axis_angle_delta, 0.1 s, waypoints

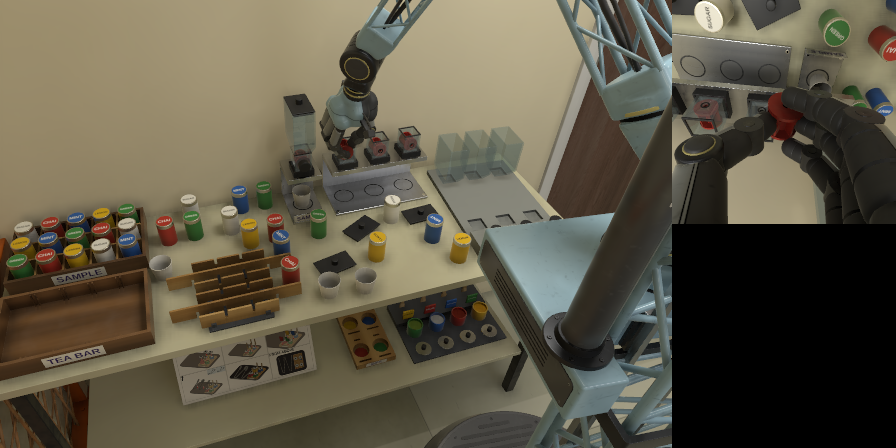R 677 359 254, 32 5 -95, -17 99 0, 16, tips 0 -19 175, 30 6 176, 0 20 179, -30 9 177. Base. Camera -402 600 962, 73 -15 -66, -19 -98 1

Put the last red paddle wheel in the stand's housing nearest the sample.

position: 3.0 -1.6 0.0; rotation: 0.01 -0.07 1.00 1.2; gripper: 0.2; thumb: 0.0 0.6 -0.3; index: 0.0 0.0 0.0; middle: 0.0 -0.9 -0.3; ring: 0.0 -0.1 0.0
base: 0.1 0.0 0.0
